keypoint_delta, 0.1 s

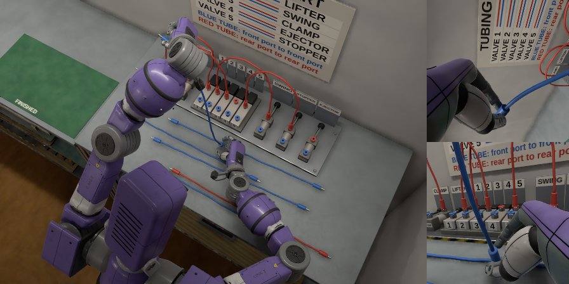R -12 1451 694, -47 66 59, 51 -34 79, 14, tips 15 27 125, 15 68 126, 6 43 74, -10 40 66. L -145 929 748, -66 64 40, -52 0 -86, 0, tips 12 -37 124, 15 -60 127, 7 -46 62, -11 -43 56. Base. Camera 1482, -3 90 44, 100 3 0

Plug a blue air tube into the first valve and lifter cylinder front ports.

R500500500502498504497501497t500502500i500497500m500500500r500500500 L500500500502500504497500497t502487496i502514496m500500500r500500500 B500500500
